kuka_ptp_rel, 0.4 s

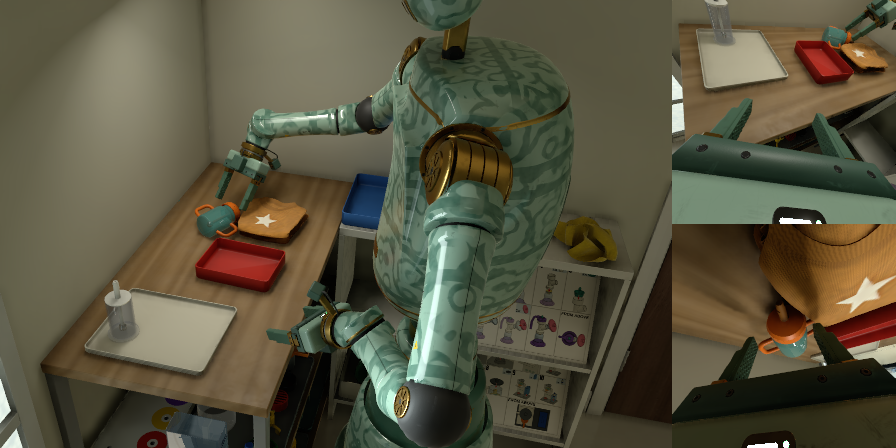R joints 21 48 -16 71 104 -74 134, 496 -407 62, 36 47 -81, -79 61 0, 78. L joints 19 55 -82 125 -34 -40 -91, 307 94 90, 65 -60 -47, -68 -73 0, 85. Torso joints 365. Base. Camera 256 1029 909, -2 -85 -53, -100 -1 5

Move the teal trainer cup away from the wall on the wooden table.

R: PTP_REL {A1 7.49, A2 -3.69, A3 -1.87, A4 -10.45, A5 1.14, A6 -4.53, A7 -6.58}
